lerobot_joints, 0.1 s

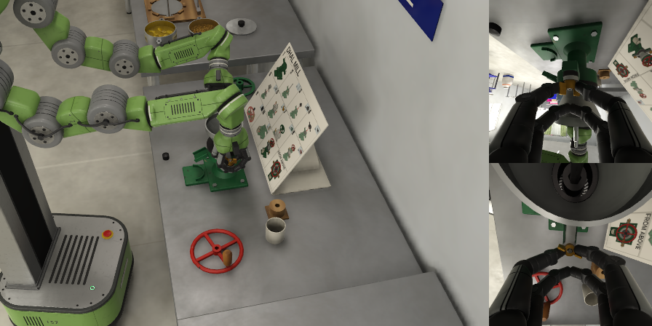R joints -5 45 47 9 47 -122 27, 679 -120 145, 2 9 -100, 93 36 5, 11, tips 17 -14 145, 18 13 145, -18 4 141, -18 -5 142. L joints 9 22 37 47 104 -130 -121, 623 74 158, 6 -82 -57, 100 8 -1, 11, tips 19 13 145, 18 -14 146, -18 -5 142, -18 5 142. Torso joints 672. Base. Camera 761 -1245 1290, -3 70 -71, 100 5 1
{"right_j1.pos": -5.2, "right_j2.pos": 44.7, "right_j3.pos": 46.9, "right_j4.pos": 8.6, "right_j5.pos": 47.3, "right_j6.pos": -121.8, "right_j7.pos": 26.9, "right_grip.pos": 8, "right_thumb_x.pos": 16.9, "right_thumb_y.pos": -13.8, "right_thumb_z.pos": 145.2, "right_index_x.pos": 18.4, "right_index_y.pos": 12.8, "right_index_z.pos": 144.9, "right_middle_x.pos": -18.4, "right_middle_y.pos": 4.2, "right_middle_z.pos": 141.3, "right_ring_x.pos": -18.4, "right_ring_y.pos": -5.4, "right_ring_z.pos": 141.6, "left_j1.pos": 8.9, "left_j2.pos": 22.5, "left_j3.pos": 37.4, "left_j4.pos": 47.2, "left_j5.pos": 104.0, "left_j6.pos": -129.8, "left_j7.pos": -121.2, "left_grip.pos": 9, "left_thumb_x.pos": 19.4, "left_thumb_y.pos": 12.9, "left_thumb_z.pos": 145.4, "left_index_x.pos": 18.4, "left_index_y.pos": -14.5, "left_index_z.pos": 146.2, "left_middle_x.pos": -18.4, "left_middle_y.pos": -4.8, "left_middle_z.pos": 142.2, "left_ring_x.pos": -18.4, "left_ring_y.pos": 4.7, "left_ring_z.pos": 142.0, "t1.pos": 672.4, "forward.pos": 0.0, "left.pos": 0.0, "turn_left.pos": 0.0}

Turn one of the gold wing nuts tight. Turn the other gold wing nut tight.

{"right_j1.pos": -5.2, "right_j2.pos": 44.4, "right_j3.pos": 48.7, "right_j4.pos": 6.6, "right_j5.pos": 46.6, "right_j6.pos": -121.1, "right_j7.pos": 34.5, "right_grip.pos": 0, "right_thumb_x.pos": 19.2, "right_thumb_y.pos": 13.2, "right_thumb_z.pos": 130.1, "right_index_x.pos": 18.4, "right_index_y.pos": -24.1, "right_index_z.pos": 121.9, "right_middle_x.pos": -18.4, "right_middle_y.pos": -22.6, "right_middle_z.pos": 123.3, "right_ring_x.pos": -18.4, "right_ring_y.pos": 21.6, "right_ring_z.pos": 123.6, "left_j1.pos": 8.4, "left_j2.pos": 30.0, "left_j3.pos": 34.0, "left_j4.pos": 39.2, "left_j5.pos": 108.3, "left_j6.pos": -136.6, "left_j7.pos": -123.4, "left_grip.pos": 0, "left_thumb_x.pos": 18.7, "left_thumb_y.pos": -14.8, "left_thumb_z.pos": 130.5, "left_index_x.pos": 18.4, "left_index_y.pos": 24.8, "left_index_z.pos": 120.9, "left_middle_x.pos": -18.4, "left_middle_y.pos": 23.8, "left_middle_z.pos": 123.3, "left_ring_x.pos": -18.4, "left_ring_y.pos": -23.2, "left_ring_z.pos": 123.1, "t1.pos": 672.5, "forward.pos": 0.1, "left.pos": -0.2, "turn_left.pos": 0.0}
